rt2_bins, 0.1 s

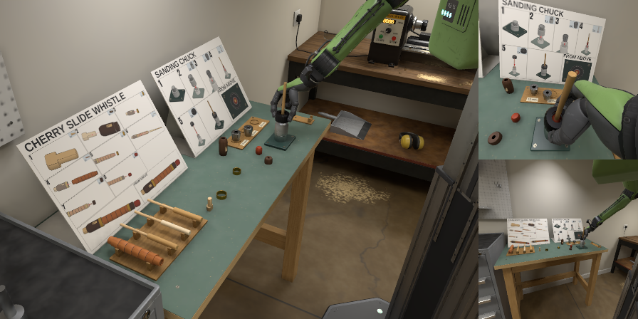R 279 -496 101, 25 28 -93, 54 -83 -11, 43, tips 13 16 124, 24 73 125, 7 74 125, -10 40 64. Base. Camera 687 692 741, -18 -82 -55, -98 20 2

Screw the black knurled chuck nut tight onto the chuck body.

0 127 128 128 126 124 87 181 128 129 127 128 127 128 128 127 128 128 128 127 128 128 128
